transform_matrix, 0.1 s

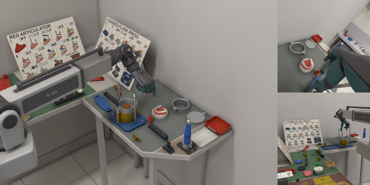R 731 18 996, 9 5 -99, 36 -93 -2, 42, tips 15 6 122, 15 89 122, 6 36 87, -8 31 78, -18 32 70. Base. Camera -122 -1188 2029, 45 68 -57, 83 -56 -1
matrix: 0.930 0.356 0.088 0.731 0.353 -0.934 0.050 0.018 0.100 -0.016 -0.995 0.996; gripper: 0.042; thumb: 0.015 0.006 0.122; index: 0.015 0.089 0.122; middle: 0.006 0.036 0.087; ring: -0.008 0.031 0.078; little: -0.018 0.032 0.070
base: 0.000 0.000 0.000

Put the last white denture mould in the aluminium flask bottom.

matrix: 0.971 0.198 0.133 0.755 0.195 -0.980 0.037 0.009 0.137 -0.010 -0.990 0.973; index: 0.015 0.090 0.122; middle: 0.006 0.037 0.087; ring: -0.008 0.031 0.077
